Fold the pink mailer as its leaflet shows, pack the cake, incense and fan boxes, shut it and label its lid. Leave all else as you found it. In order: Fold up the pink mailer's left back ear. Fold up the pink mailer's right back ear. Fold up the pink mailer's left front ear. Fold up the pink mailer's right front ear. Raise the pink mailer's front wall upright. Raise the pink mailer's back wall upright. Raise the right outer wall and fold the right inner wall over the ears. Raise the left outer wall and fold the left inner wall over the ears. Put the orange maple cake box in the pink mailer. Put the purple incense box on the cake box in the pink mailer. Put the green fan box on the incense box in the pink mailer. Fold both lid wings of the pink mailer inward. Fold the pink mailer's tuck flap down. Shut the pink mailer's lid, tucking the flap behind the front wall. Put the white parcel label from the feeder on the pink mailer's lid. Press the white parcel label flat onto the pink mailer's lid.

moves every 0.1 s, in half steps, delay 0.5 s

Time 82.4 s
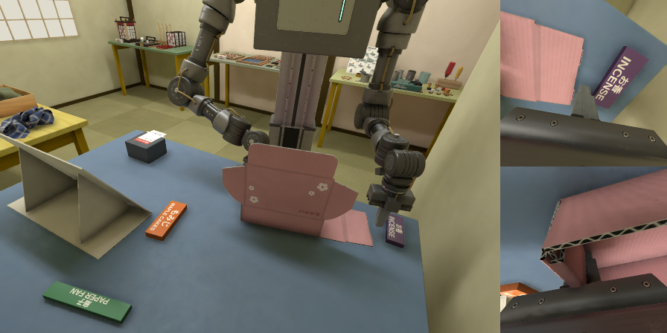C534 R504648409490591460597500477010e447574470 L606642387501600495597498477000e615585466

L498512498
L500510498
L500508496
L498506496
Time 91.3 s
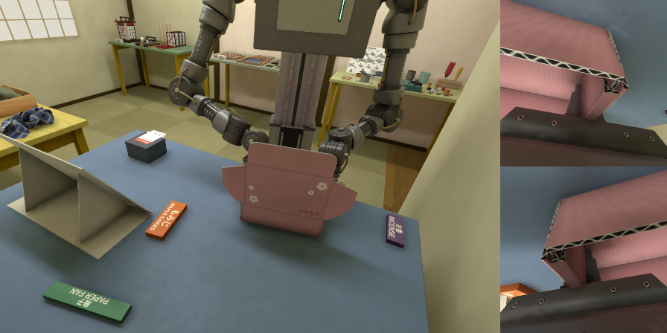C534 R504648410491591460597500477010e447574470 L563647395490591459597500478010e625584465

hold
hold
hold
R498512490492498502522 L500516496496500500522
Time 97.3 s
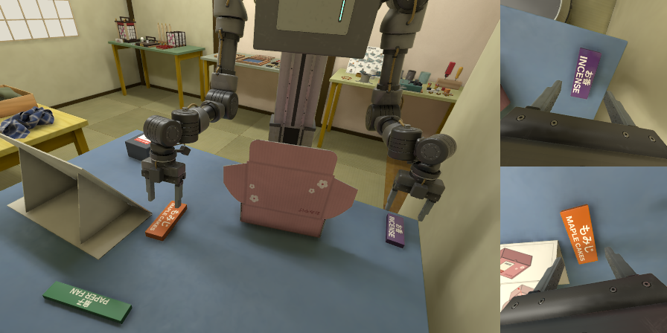C534 R444631389495598482596500472077e478582470 L623631389497600494590500456079e624584465

R502514502 L502516500498500498497
R502512502500500500497 L500514500
L500510500500500500497
hold
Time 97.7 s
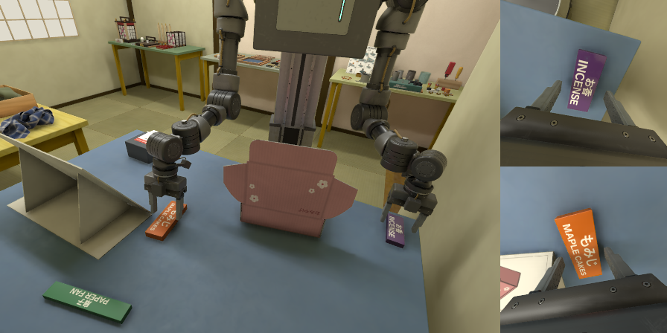C534 R443644389495598482596500472074e480581469 L622644388496600495590501456077e611584463

L500500500500500500497
R500500500500500502497
L500498502500500500497
R500500500500500500497
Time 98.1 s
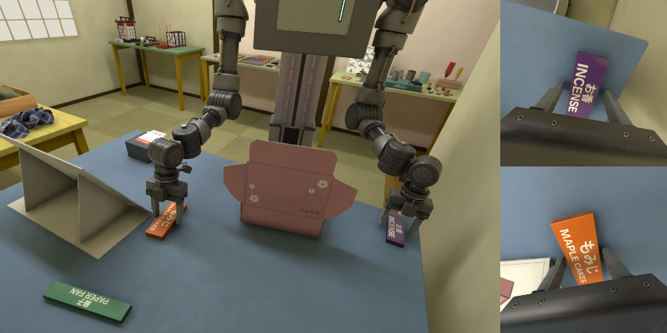C534 R444648390495598482596500472068e481581468 L623648389497600494590500456070e606584463

L500500500500500500497
R500500500500500500497
L500500500500500500497
R500500500500500500497
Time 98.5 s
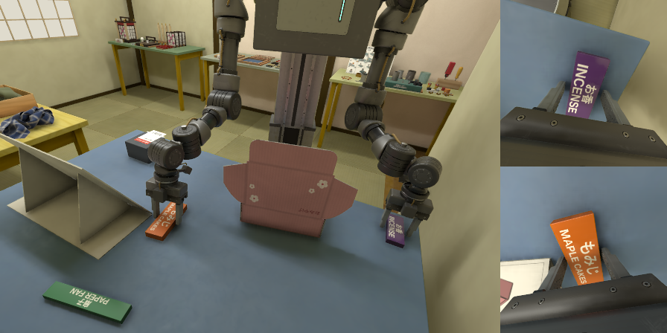C534 R444648390494598482596500472065e481581468 L623648389497600494590500456064e605584462

L500500500500500500497
R500500500500500500497 L500500500
L500500500500500500497
hold
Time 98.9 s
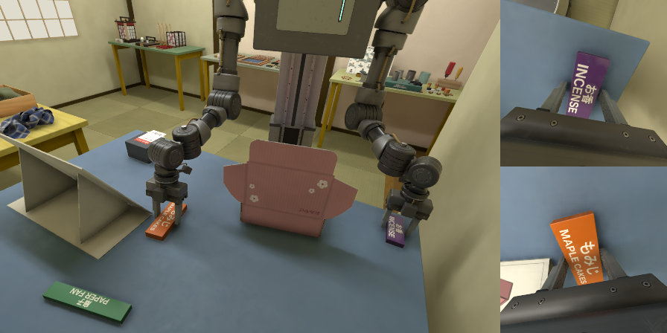C534 R444648390495598482596500472059e481581468 L622648389497600494590500456058e605584462

R500500500500500500497 L500500500500500500497
hold
L500500500500500500497
hold
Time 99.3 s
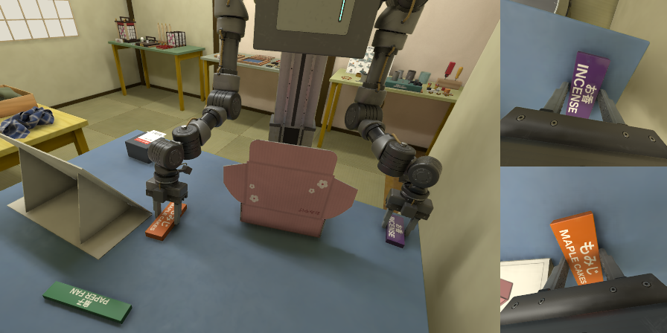C534 R444648390495598482596500472055e481581468 L622648389497600494590500456052e605584462

L500500500500500500497
hold
hold
R500498500 L500498500
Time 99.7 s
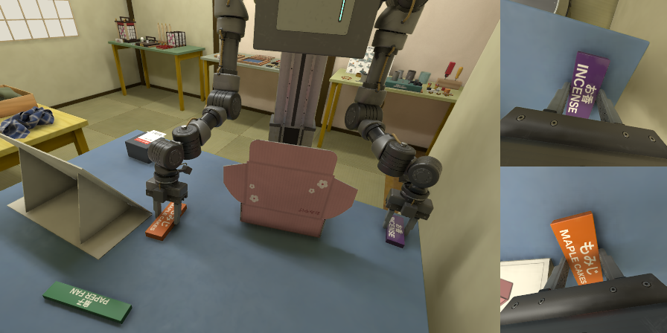C534 R444648390495598482596500472054e481581468 L622648389497600494590500456047e606584462

R500486500 L500484500
R500466500 L502466500
R498430500 L504430498
R500400502 L502400498
R500380500 L500382500
R502386500 L498388502
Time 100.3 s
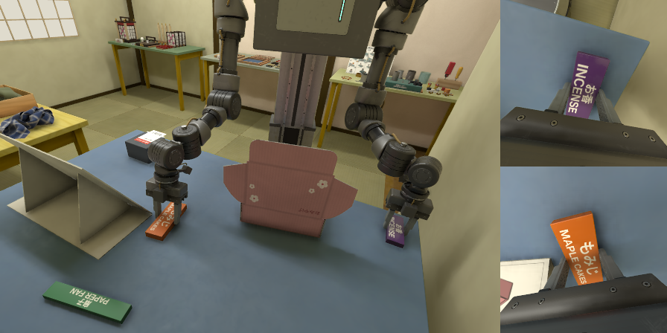C534 R444648389495598482596500472054e481581468 L622648389497600494590500456046e606584462

R500426500 L500426502e570486485
R500470500 Le530492491
L498494500
hold
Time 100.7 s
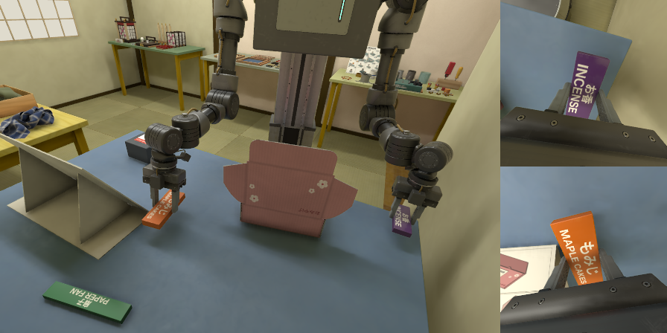C534 R444633390494598482596500472054e479582470 L623633388497600494590500456046e619584464

hold
R514498524
R529498545
R537500563
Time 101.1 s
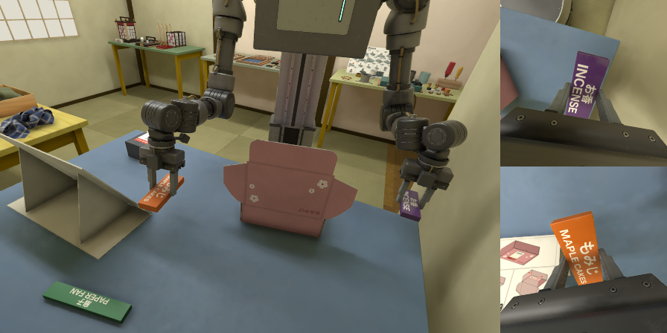C534 R444620390494598482596500472054e475581470 L623621389497600494590500456046e634582462

R537500563
R537500563
R537500561
R535500559
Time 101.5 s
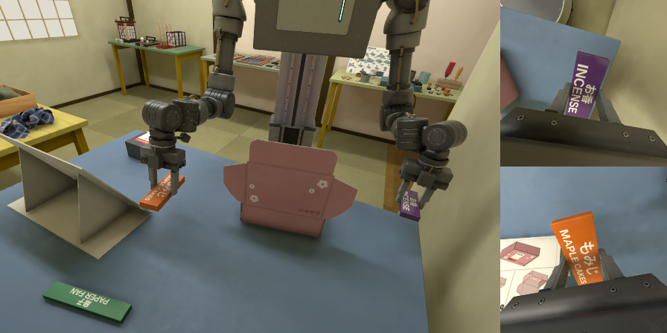C534 R445620392495598482596500472054e475582471 L622621389497600495590500456046e634582462

R537502561500502500500
R537500561500508500500
R537500561500516500500
R535500561500526498500
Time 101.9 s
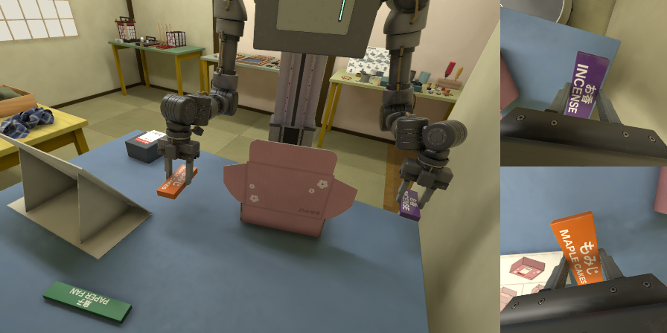C534 R453620405494598482596500472054e478584484 L623621389497600494590500456046e634582462

R537500559500534498500
R543500553500540500500
R551500547500540500500
R557502535500540498500
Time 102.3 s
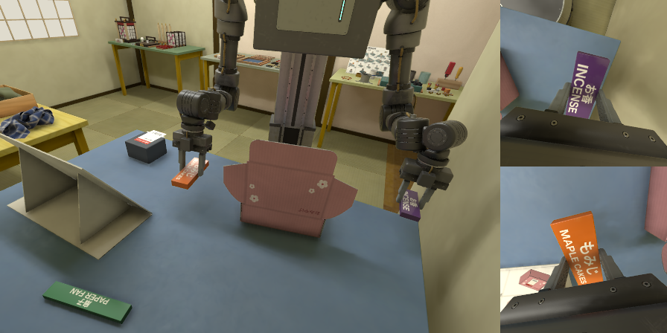C534 R460620417494598482595500468054e479584498 L623621389497600494590500456046e634582462

R564502523500540498500
R568502507500542498500
R568502493500542500500
R568502481500542500500
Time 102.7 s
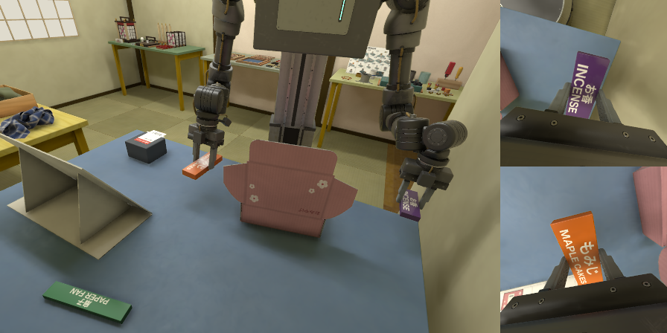C534 R468620428489598484585501447054e470582511 L623621389497600494590500456046e634582462

R565502473500540498500
R565502469500540498500
R565502469500540498500
R565500469500540500500
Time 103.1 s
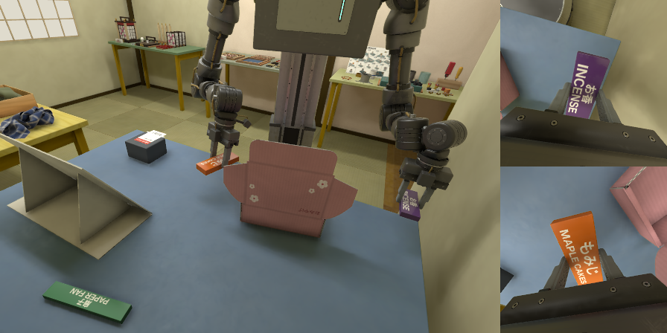C534 R480621432486598487567500426054e457579510 L622621389497600494590500456046e634582462

R563502469500540500500
R563502469500540500500
R563502469500542498500
R563500471500542498500 L500500500
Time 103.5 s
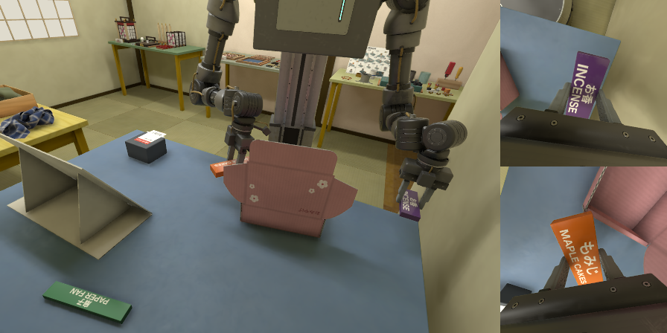C534 R493621427483598492544500410054e459581497 L623621389497600494590500456046e634582462

R563500471500540498500
R563502471500538500500
R565502469500538500500
R565502471500530500500
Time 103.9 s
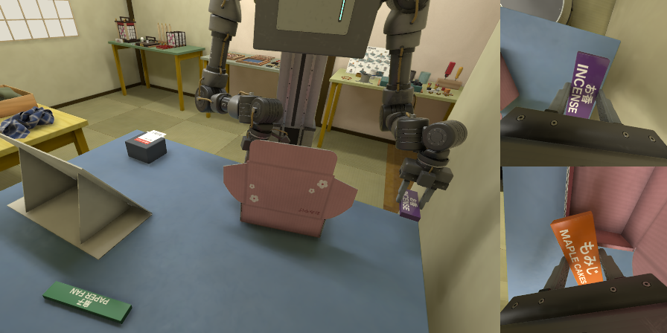C534 R506622421481598497517500402054e467582484 L623621389497600494590500456046e634582462

R563502471500518500500
R563502469498508500500
R559500471
R540500481
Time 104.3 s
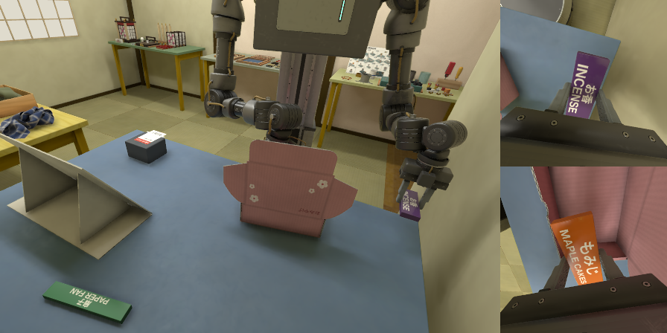C534 R518622415481598502490500401054e477582473 L623621389497600494590500456046e634582462

hold
hold
R498498500500500498500
hold
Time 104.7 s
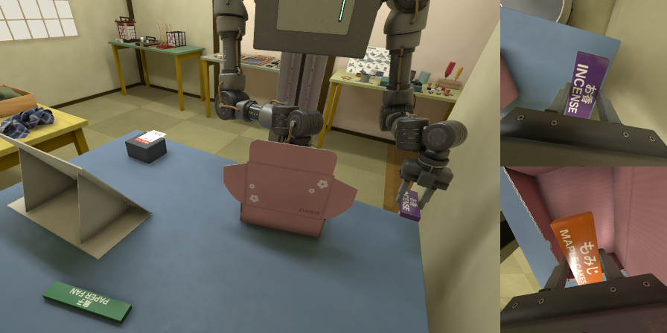C534 R531623409481598504478500403054e488580464 L623621389497600494590500456046e634582462

hold
R500526492
R498552486
R498570488
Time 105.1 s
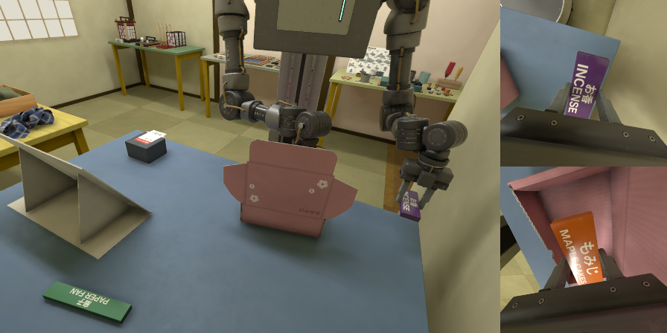C534 R535623407481598504478500403054e492579461 L623621389497600494590500456046e634582462

R498572494
R500574500
R500570502
R500548502
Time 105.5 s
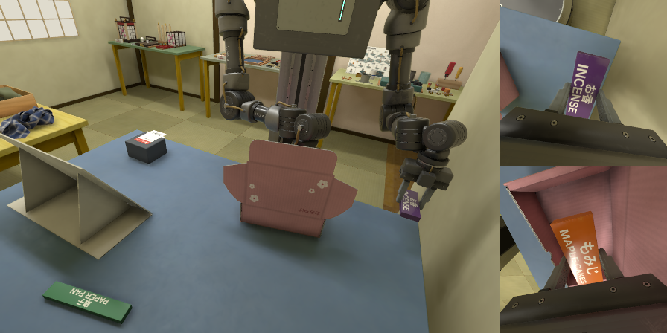C534 R535626406482598504478500403054e493579461 L623621389497600494590500456046e634582462

R500528500
R500514500
R500510500
R498506500
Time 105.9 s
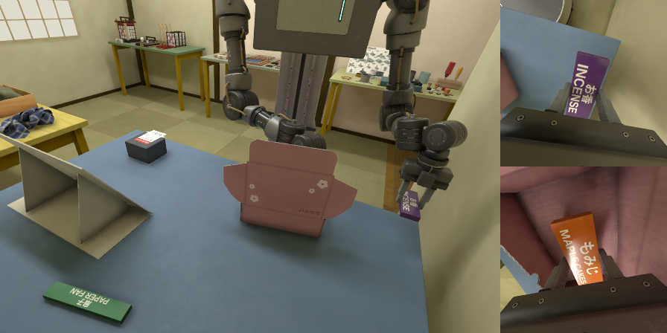C534 R534640405481598504478500403054e495579462 L623621389497600494590500456046e634582462

R500506500
R500504500
R500504500
hold
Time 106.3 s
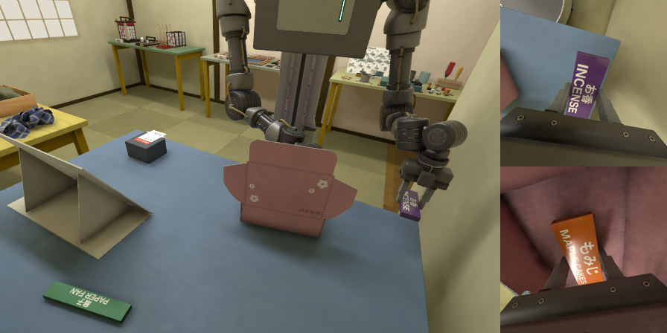C534 R534646405482598504478500403054e497579463 L623621389497600494590500456046e634582462

hold
R500500500
hold
hold
hold
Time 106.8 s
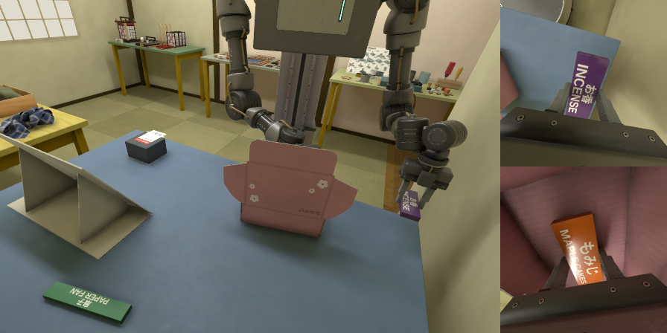C534 R534647405482598504478500403054e498579463 L623621389497600494590500456046e634582462

R500500500500500500516
hold
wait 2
R500498500
R498472502
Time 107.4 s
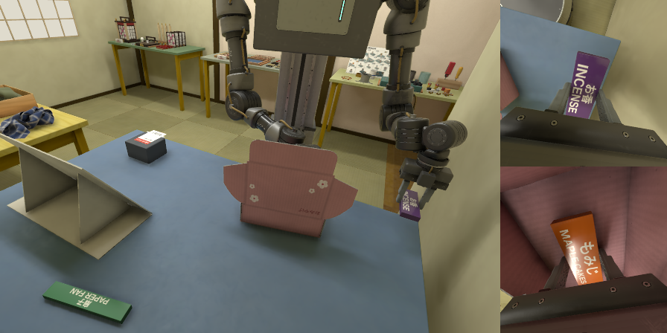C534 R534647405482598504478500403054e498579463 L623621389497600494590500456046e634582462

R494438502
R492414506
R494408510
R501412526
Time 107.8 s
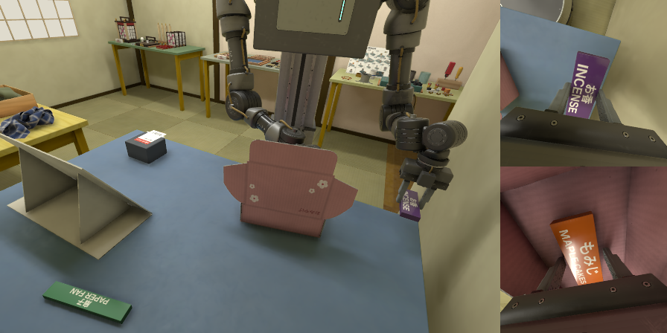C534 R534647405482598504478500403070e498579463 L623621389497600494590500456046e634582462

R505420540
R505448538
R502476520
hold
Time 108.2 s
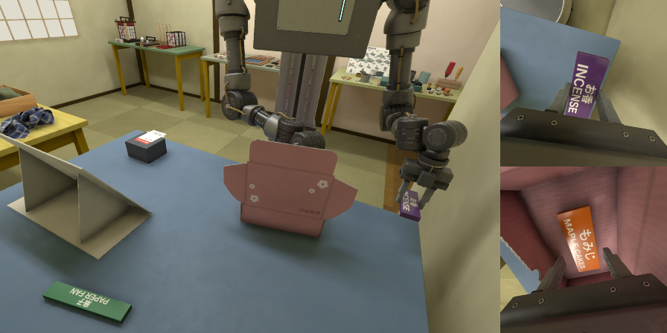C534 R534635406482598504478500403070e494579463 L623621389497600494590500456046e634582462

hold
hold
R462500503496484500500 L474500507500516500500
R422500504492468498500 L446500513500534500500
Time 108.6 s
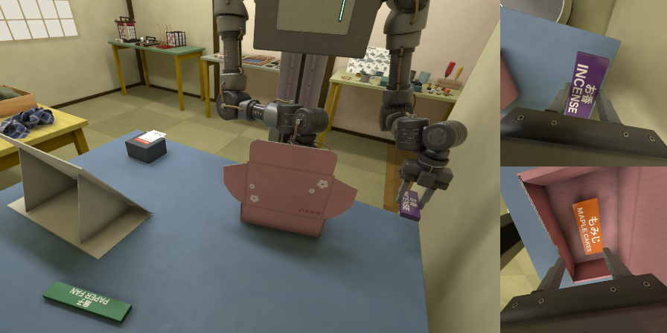C534 R534622412482598504478500403070e490580463 L623621389497600494590500456046e634582462

R394502506490460498500 L428500517500544500500
R394500508488458498497 L426500517500544500500
R398500512488458498500 L428502515500542500500
R404500518490458498500 L432504515500542500500
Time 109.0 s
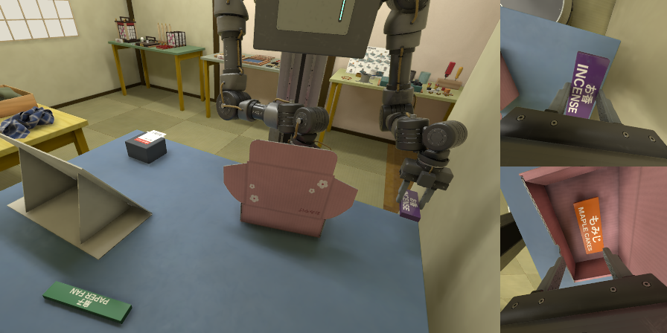C534 R534622412482598504478500402070e490580463 L622621389497600494589500455046e634582462

R411500528490460500500 L434502515500542500500
R413500540488460500500e438492603 L432500515500542502500
R417500552488460500500 L428500515500542502500
R425502561490462498500 L428500515500542500500
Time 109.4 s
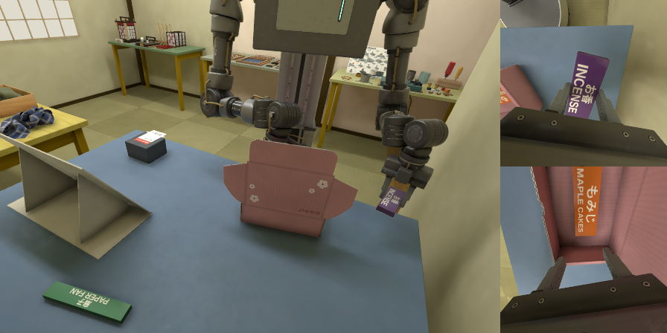C534 R515622413483598492505493400067e474582472 L609621392496600496573500432046e631583463

R431502569492468498500 L430502515500542500500e480502492
R439500567494476500500 L434502515500542502500e478502492
R461500545496486502500 L434502515500542502500
R484500518 L432502515500542500500
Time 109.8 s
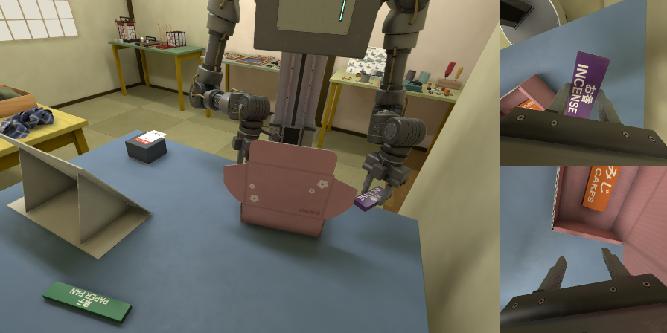C534 R497622419488597481532485407067e460581489 L596622394494600497551501414046e627583464

L430502513500542500500
L430502513500542500500
L430502515500544502500
L432500517500540502500
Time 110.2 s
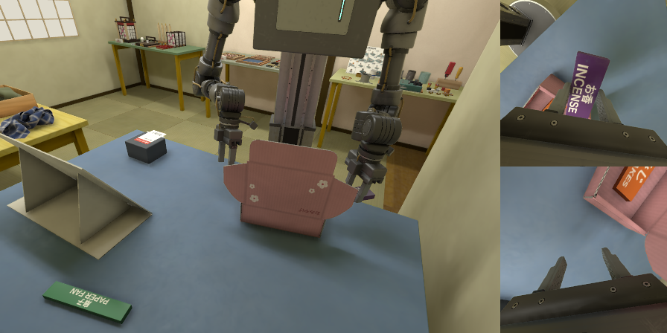C534 R484622432494596474550480416067e458578516 L582622398494600499524501403046e622584462

L432500517500528500500
L432502515500514500500
L432502513
L430502513
